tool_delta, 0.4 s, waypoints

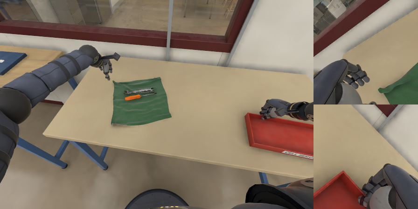R 506 556 367, 0 100 3, -2 -3 100, 0, tips 16 39 124, 19 54 126, 3 51 125, -11 49 119, -28 49 110. L -263 504 605, -1 100 3, 7 3 -100, 42, tips 15 -18 124, 21 -75 126, 4 -75 125, -12 -75 122, -28 -77 109. Base. Camera 586, 0 79 62, 100 0 0

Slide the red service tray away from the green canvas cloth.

R500499499500500500507t501495500i502505500m500505500r500506500l500506500 L500500500500500500499t500500500i500500500m500500500r500500500l500500500
